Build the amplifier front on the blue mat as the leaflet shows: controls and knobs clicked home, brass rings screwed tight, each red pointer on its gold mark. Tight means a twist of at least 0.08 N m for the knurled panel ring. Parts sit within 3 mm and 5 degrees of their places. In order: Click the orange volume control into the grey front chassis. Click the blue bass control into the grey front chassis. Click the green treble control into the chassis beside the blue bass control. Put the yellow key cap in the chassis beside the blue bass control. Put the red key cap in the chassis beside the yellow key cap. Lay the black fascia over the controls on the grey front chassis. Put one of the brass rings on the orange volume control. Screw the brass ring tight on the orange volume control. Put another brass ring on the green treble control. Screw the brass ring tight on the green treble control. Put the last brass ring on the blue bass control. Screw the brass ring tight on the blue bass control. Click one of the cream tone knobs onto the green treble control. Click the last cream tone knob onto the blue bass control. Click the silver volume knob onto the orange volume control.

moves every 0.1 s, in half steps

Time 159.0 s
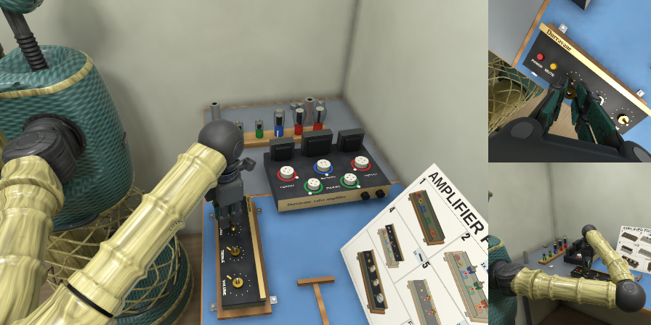C540 R483646374497600507543507410018e412616277

hold
hold
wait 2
R506506506e506508500
R511512505e511510503
R511518505
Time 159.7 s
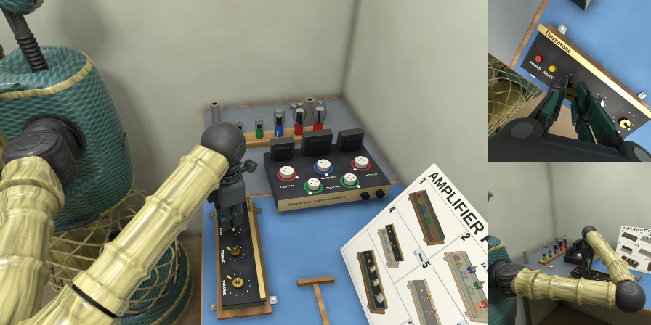C540 R484648374497600507543507410018e414617278

R509518505
R504520504
R501522501
R500520500
R500514500
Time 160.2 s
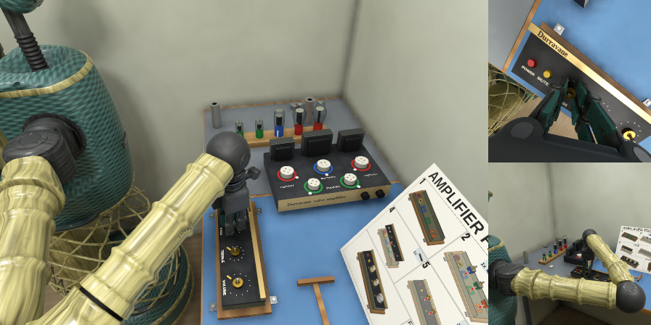C540 R485654375497600507543507410018e414618278

R499508501
hold
hold
R499504501500500500512
hold
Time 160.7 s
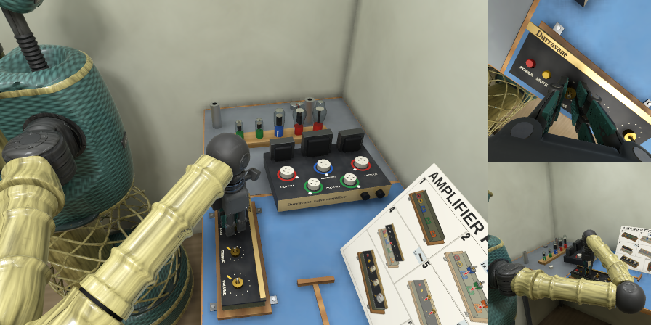C540 R485655375497600506543507410022e414618278

hold
hold
hold
hold
R499496501496500499500
R499496501494500497500
